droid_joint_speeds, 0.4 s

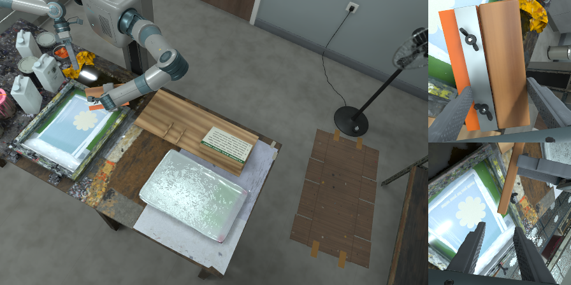R joints 109 18 -87 144 -112 67 -14, 392 95 302, 33 55 -77, 39 66 64, 46. L joints -39 123 17 124 150 -59 -21, 356 274 198, -42 -53 -73, -46 -57 68, 87. Torso joints 695. Base. Camera 908 1150 1579, -42 -20 -88, -59 80 11

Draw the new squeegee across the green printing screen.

[-0.17, -0.15, -0.17, -0.13, -0.28, 0.01, 0.02, 0.64, -0.45, 0.16, 0.39, -0.23, 0.35, 0.14, 0.04, 0.42, -0.001, 0.000, 0.000, 0.000]
